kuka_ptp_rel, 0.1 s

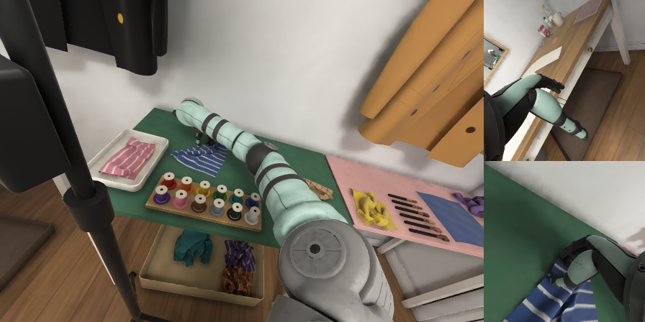R joints 64 62 -34 56 71 -114 135, 617 -569 17, 3 0 -100, -11 -99 0, 38, tips 13 14 104, 17 65 105, 3 65 105. L joints 90 63 -55 95 87 -97 90, 666 220 168, 0 0 -100, -99 -16 0, 81, tips 13 10 103, 18 -89 104, 3 -89 105. Torso joints 112. Base. Head -55 30. Camera 213 -75 499, 31 -71 -63, -78 -57 26

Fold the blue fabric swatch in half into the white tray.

R: PTP_REL {A1 -0.03, A2 -0.14, A3 -0.07, A4 -0.15, A5 -0.17, A6 0.21, A7 -0.04}
R: GRIP(38.2)
